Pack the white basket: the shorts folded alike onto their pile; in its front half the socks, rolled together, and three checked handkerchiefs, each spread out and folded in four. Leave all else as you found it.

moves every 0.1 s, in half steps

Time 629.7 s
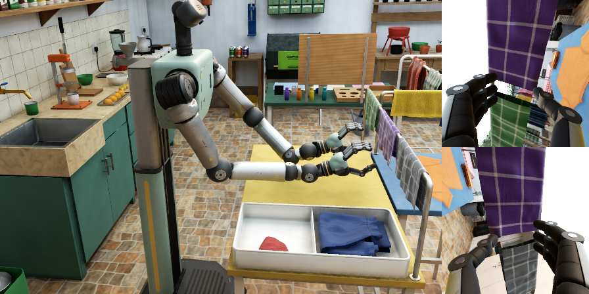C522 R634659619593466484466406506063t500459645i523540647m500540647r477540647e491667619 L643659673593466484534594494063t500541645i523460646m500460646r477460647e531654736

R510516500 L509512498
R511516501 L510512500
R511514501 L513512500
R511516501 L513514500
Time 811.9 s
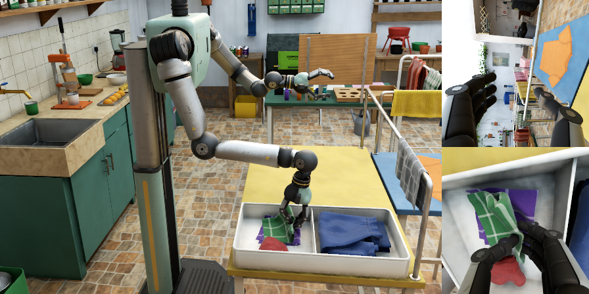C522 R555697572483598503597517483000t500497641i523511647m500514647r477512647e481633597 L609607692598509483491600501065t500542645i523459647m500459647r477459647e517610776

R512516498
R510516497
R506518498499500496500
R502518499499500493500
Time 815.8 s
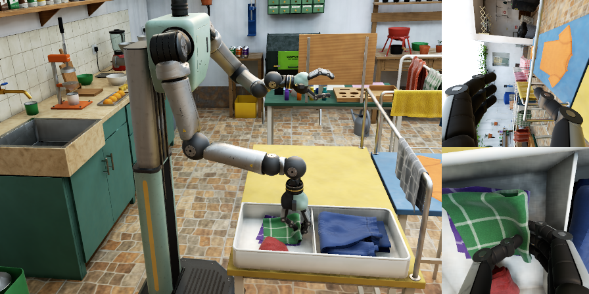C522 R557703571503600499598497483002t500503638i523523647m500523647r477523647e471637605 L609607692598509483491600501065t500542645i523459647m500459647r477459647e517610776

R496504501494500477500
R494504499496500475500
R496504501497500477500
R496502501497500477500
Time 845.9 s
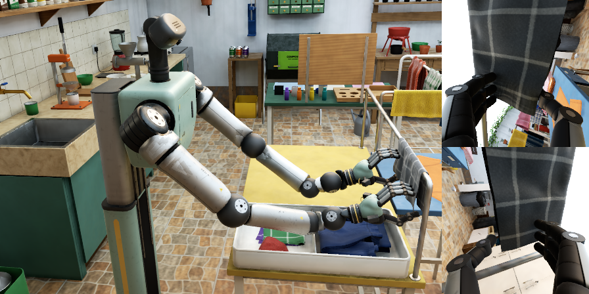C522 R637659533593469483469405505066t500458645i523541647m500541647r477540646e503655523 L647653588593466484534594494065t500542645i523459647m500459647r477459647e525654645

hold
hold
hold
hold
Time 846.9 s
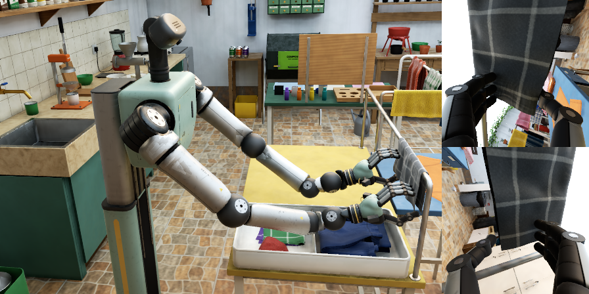C522 R637659533593469483469405505066t500458645i523541647m500541647r477540646e503656523 L647653588593466484534594494065t500542645i523459647m500459647r477459647e525654644

R497494500
R498492501500498497500
R500492500499498496500
R502492499
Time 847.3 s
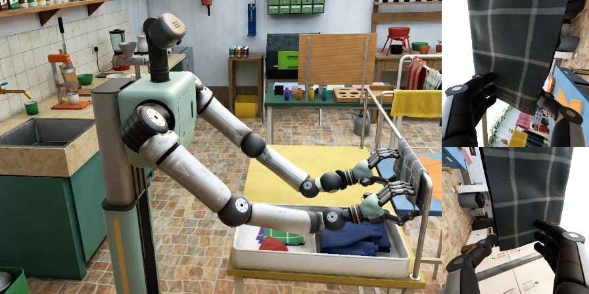C522 R638658533593467484467406505066t500458645i523541647m500541647r477540646e503655524 L647653588593466484534594494065t500542645i523459647m500459647r477459647e525654644

R503492500499500496500
R503492500
R501492502500500497500
R497492500500500497500
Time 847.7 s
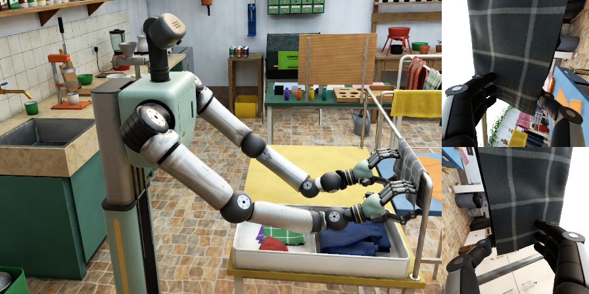C522 R639657533592465484465406506066t500458645i523541647m500541647r477540646e505654526 L648653588593466484534594494065t500542645i523459647m500459647r477459647e525654644

R496492501
R497490500497500497500
hold
hold
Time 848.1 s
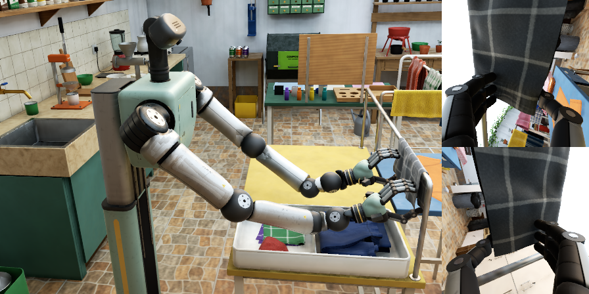C522 R639656533592463485464407507066t500458645i523541647m500541647r477540646e505654527 L648653588593466484534594494065t500542645i523459647m500459647r477459647e525654645

hold
R494496499
hold
R493496501 L493496501
R488492502 L488496502
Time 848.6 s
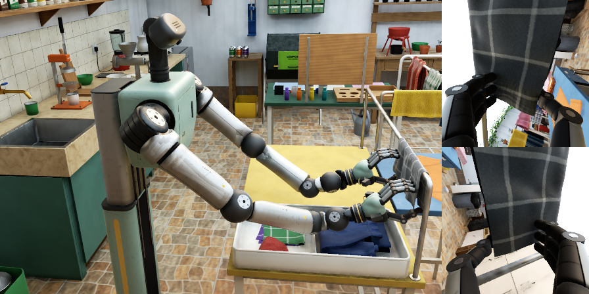C522 R639656533592463485464407507066t500458645i523541647m500541647r477540646e505654526 L647653588593466484534594494065t500542645i523459647m500459647r477459647e525654645

R487492500e500498490 L486498501
R487492500503502500500e501498492 L486498501
R488492502e498500494 L488496502
R487494503500500500500 L490496503
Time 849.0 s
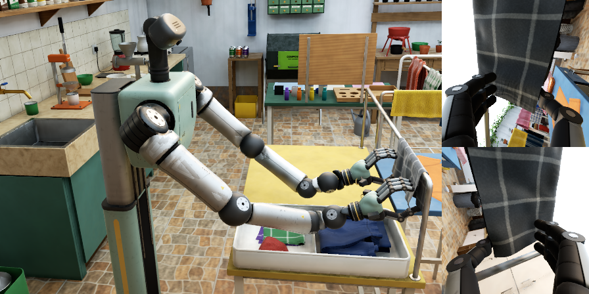C522 R637655534592464483464407506066t500458645i523541647m500541647r477540646e504655523 L645653588593466484534594494065t500542645i523459647m500459647r477459647e524655647

R486494501 L487494503
R486494501 L486496501
R487494503500500500500 L486496501
R487494503 L487498503
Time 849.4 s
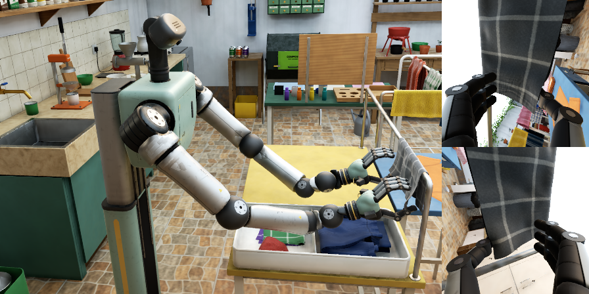C522 R634654534592464484464407506066t500458645i523541647m500541647r477540646e502656520 L643653588593466484534594494065t500542645i523459647m500459647r477459647e524656650

R486496501 L487498503
R487496503 L487496503
R487496503501500502500 L487494503
R487494503 L487494503
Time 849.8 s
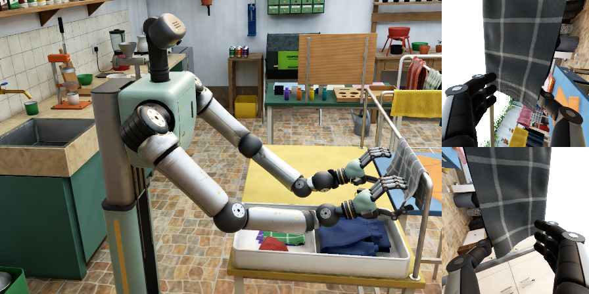C522 R632654534592465483465407505066t500458645i523541647m500541647r477540646e500657517 L640652589593466484534594494065t500542645i523459647m500459647r477459647e523657652

R487494503 L487496503
R487494503498500501500 L487496503
R487494503 L487496503
R486494501 L486496501
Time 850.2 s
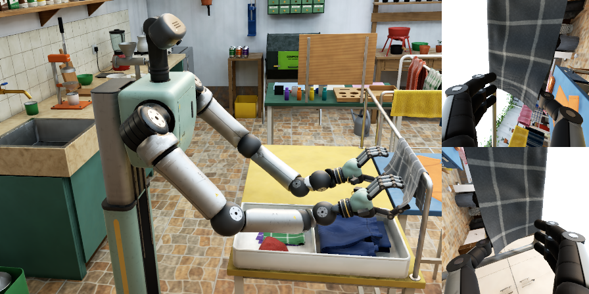C522 R630653535592465483466406506066t500458645i523541647m500541647r477540646e498657514 L638652589593466484534594494065t500542645i523459647m500459647r477459647e522658654

R490496500501500502500 L490496500
hold
hold
hold
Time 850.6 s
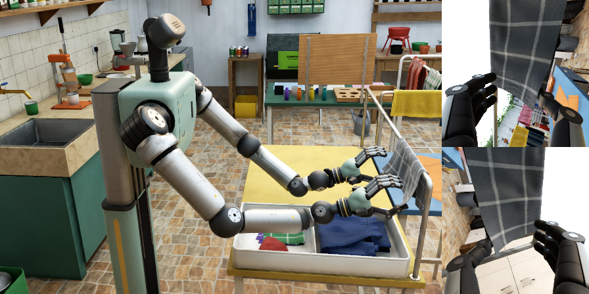C522 R628653535593466483467406506066t500458645i523541647m500541647r477540646e497658513 L637652590593466484534594494065t500542645i523459647m500459647r477459647e521658655

hold
hold
hold
Rt500503500i500497500m500497500r500497500 L497498500t500497500i500503500m500503500r500503500
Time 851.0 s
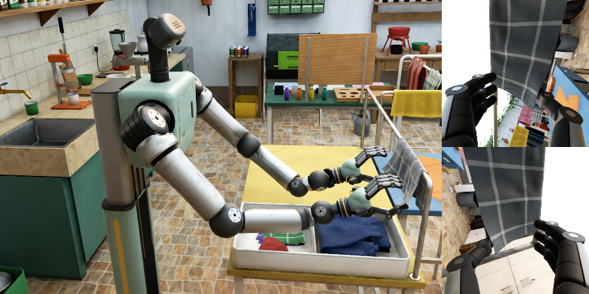C522 R628653535593466483467406506066t500458645i523541647m500541647r477540646e497658513 L637652590593466484534594494065t500542645i523459647m500459647r477459647e521658655

R498500501t500505500i500495500m500495500r500495500 L497500500t500495500i500505500m500505500r500505500
R498502501t500505500 L498502501
Rt500505500i500495500m500495500r500495500 L498502501500500503500t500495500i500505500m500505500r500505500e506494501
R497500500501498502500t500505500i500495500m500495500r500495500 Lt500495500i500505500m500505500r500505500
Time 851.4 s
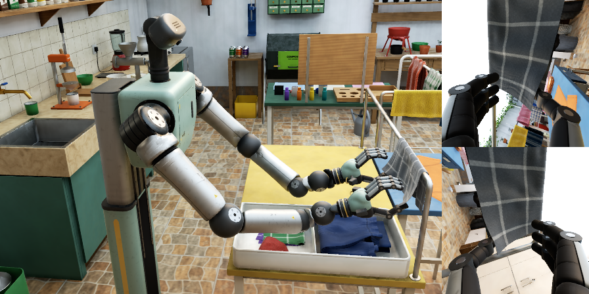C522 R629653535593466483467406505056t500462645i523535647m500536647r477535646e498658514 L637653589593467484533594494055t500537645i523464647m500465647r477464647e522658655

R497500500t500505500i500495500m500495500r500495500 L497500503t500495500i500505500m500505500r500505500
R497502500498500501500t500505500i500495500m500494500r500495500 L496502501501500502500t500494500i500505500m500505500r500505500
Rt500505500i500495500m500494500r500495500 L497502500t500494500i500505500m500505500r500505500
R496500501t500505500i500495500m500494499r500495500 Lt500494500i500505500m500506500r500505500
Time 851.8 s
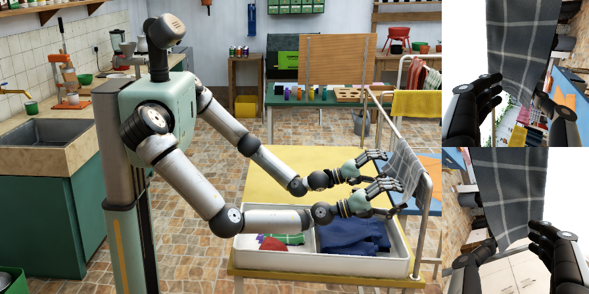C522 R628654535593467484468406506044t500468645i523530647m500529647r477530647e497658513 L637653589593468484532595494044t500531646i523470647m500470647r477470647e522658656

R497500500501500502500t500505500i500495500m500494499r500495500 L498500501t500494500i500505500m500506500r500505500
R497502500t500505500i500494500m500494500r500495500 L497502503501500502500t500493500i500505500m500506500r500505500
Rt500505500i500494500m500495500r500495500 Lt500493499i500505500m500506500r500505500
R497502500t500505500i500494500m500495500r500495500 L497500500t500493499i500505500m500506500r500505500
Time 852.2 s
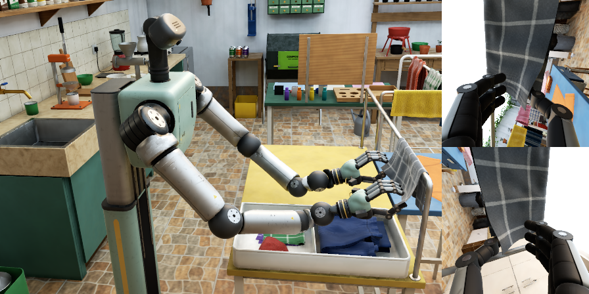C522 R628655535593468484469405505034t500472645i523524647m500524647r477525647e497658513 L637654590593468484531595495031t500525645i523475647m500476647r477475647e522658656

R497500500498500501500t500505500i500494500m500495500r500495500 L497500500498500501500t500494500i500505500m500506500r500505500
R497500500500500503500t500505500i500494500m500495500r500495500 L497502500t500495500i500505500m500506500r500505500
R497500500t500505500i500494500m500495500r500495500 L497502500501500502500t500495500i500505500m500506500r500505500
R497502500t500505500i500494500m500495500r500495500 Lt500495500i500505500m500506500r500505500
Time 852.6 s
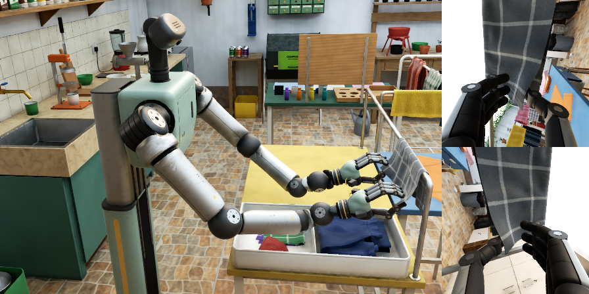C522 R628656535594469484470405505023t500478645i523517647m500518647r477519647e497658513 L637655589594469484530595495018t500519645i523481647m500483647r477481647e521658656

Rt500505500i500494500m500495500r500495500 L498500501t500495500i500505500m500506500r500505500
R498500501501500502500t500504500i500494500m500495500r500495500 L498500501498500501500t500495500i500505500m500506500r500505500
R498500501t500504500i500494500m500495500r500495500 L497500500500500503500t500495500i500505500m500506500r500505500
R496502501t500504500i500494500m500495500r500495500 L496500501t500495500i500505500m500506500r500505500
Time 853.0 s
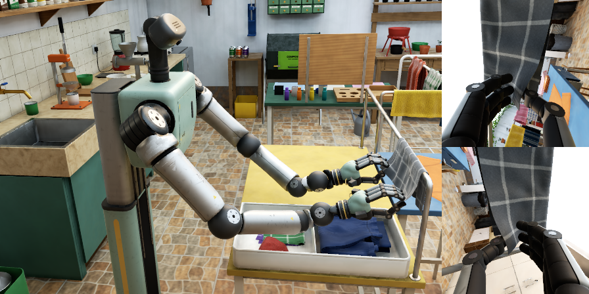C522 R628656535594470484471405505011t500483645i523510647m500512647r477513647e497658513 L637655589594471484529596495005t500513645i523487647m500491647r477487647e521658656

R496502501498500501500t500504500i500494500m500495500r500495500 L497502503t500495500i500505500m500506500r500506500
Rt500504500i500494499m500495500r500495500 Lt500495500i500505500m500506500r500506500
R497500500501500502500t500504500i500494499m500495500r500495500 L497500500t500495500i500505500m500506500r500506500
R497502500t500504500i500494500m500495500r500495500 L497500500500500503500t500494500i500505500m500506499r500506500
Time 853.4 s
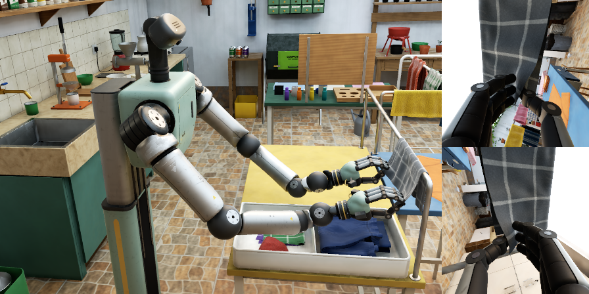C522 R628657535594471483472404505002t500487645i523503646m500506647r477507647e496659513 L637656589594471484529596495000t500510646i523493647m500494649r477493647e521658656

Rt500505500m500494500r500495500 L496500501t500493499i500506500r500506500
R497498503498500501500m500494500r500495500 Lt500497499i500506500m500505498r500506500
Rt500505500r500495500 Lt500495498i500501499m500506497r500501499
Rt500506500 Lt500491497i500502499m500509497r500502499
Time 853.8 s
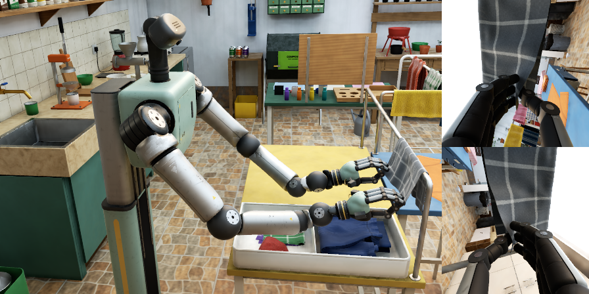C522 R628658535595472484472404505000t500488646i523500647m500505649r477502647e496659512 L637657590595472484528596495000t500509647i523497646m500493649r477498647e521659657

R497496500t500503499m500495498r500499500 Lt500488495i500502498m500510496r500503498
Rt500507497i500498499m500493497r500497499 Lt500486494i500503498m500512495r500504498
Rt500511495i500496498m500491496r500496498 Lm500512495
Rt500512495m500490496r500495498
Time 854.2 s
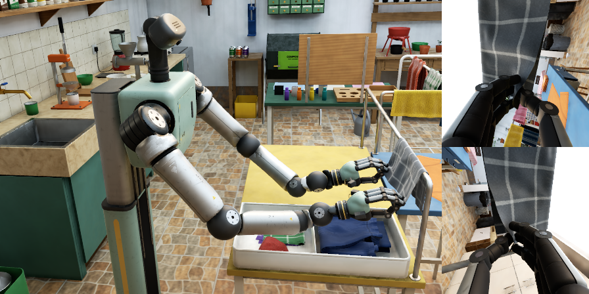C522 R628657535595472484472404505000t500490646i523498646m500505649r477498646e496659512 L637657590595472484528596495000t500507646i523500645m500492649r477501645e521659657

Ri500497498 Li500501500
hold
hold
hold
R483486504501500502500 L484488503501500502500
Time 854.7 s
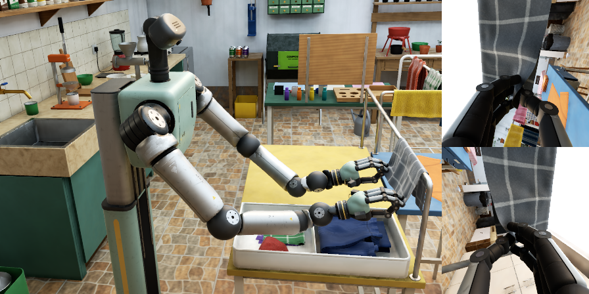C522 R628657535595472484473404505000t500491646i523496644m500506649r477496645e496659512 L636656590595472484527596495000t500507646i523501645m500492649r477502645e521659657

R469476507 L471478505
R464470506e487496467 L467472506
R467470506501498502500e489494470 L468472505501500502500
R471468503 L474472506
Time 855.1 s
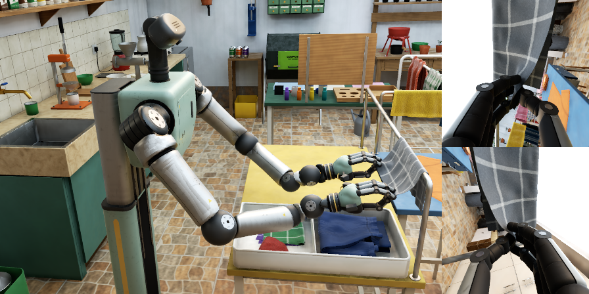C522 R621652536595473484474404504000t500491646i523496644m500506649r477496645e493658505 L631652591595474483526596496000t500507646i523501645m500492649r477502645e520659663

R473470504 L475470504
R477468506500502503500 L478468505500500503500
R480466503 L481466502
R481464502500500503500 L483466504500500503500
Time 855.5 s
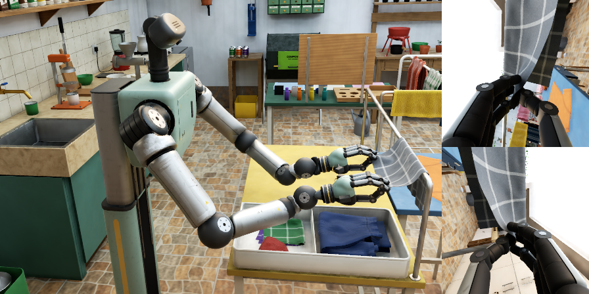C522 R616644537596476483476403504000t500491646i523496644m500506649r477496645e490658501 L626644592596476483524597496000t500507646i523501645m500492649r477502645e519658668

R484462503501500504500 L483466504501500504500e509488518
R484460503502500506500 L484462503502500506500
R485460504502500506500 L486460501502500506500
R484460503499500506500e505484483 L486460501501500507500
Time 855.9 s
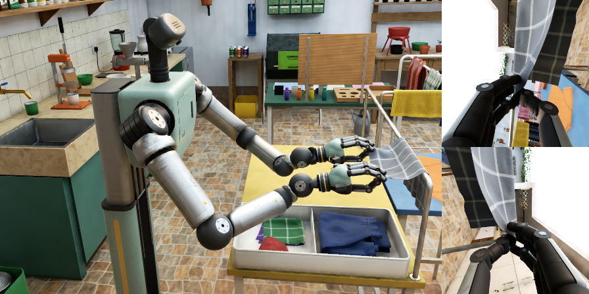C522 R613636538597480483480402503000t500491646i523496644m500506649r477496645e490657498 L623636592597480483519598497000t500507646i523501645m500492649r477502645e521656672

R486460501499500506500 L486460501
R487460503502500506500 L487458503501500504500
R488458502502500506500 L487458503502500506500
R488456502502500506500 L488456502501500507500
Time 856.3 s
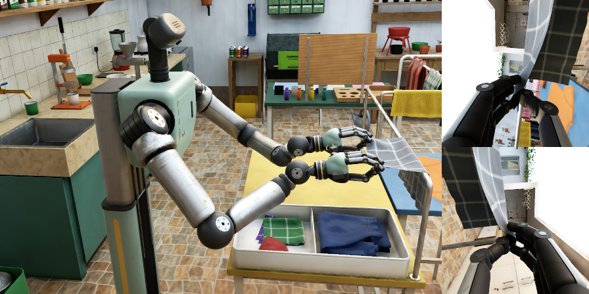C522 R611629538597484483485401502000t500491646i523496644m500506649r477496645e491654495 L620629592597484483516599498000t500507646i523501645m500492649r477502645e522654674

R488456502502500506500 L488456502501500507500
R488458502501500507500 L488458502502500506500
R490458503499500506500e514482492 L490458503501500504500e515482503
R490458503501500504500 L491456502499500506500
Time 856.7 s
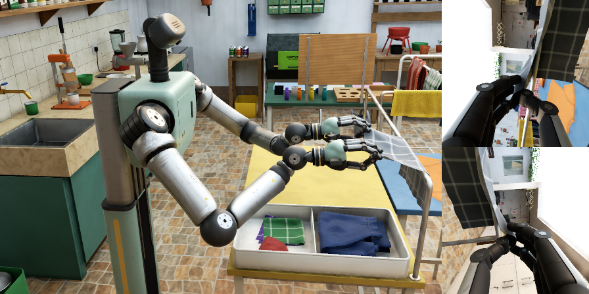C522 R609619538598490483490401502000t500491646i523496644m500506649r477496645e493651493 L618619593598490483510599499000t500507646i523501645m500492649r477502645e524651675

R491460502502500506500 L491458502501500507500
R491458502501500507500 L490458500501500507500
R490456503501500507500 L490458500501500507500
R491458502502500506500 L490458500502500506500
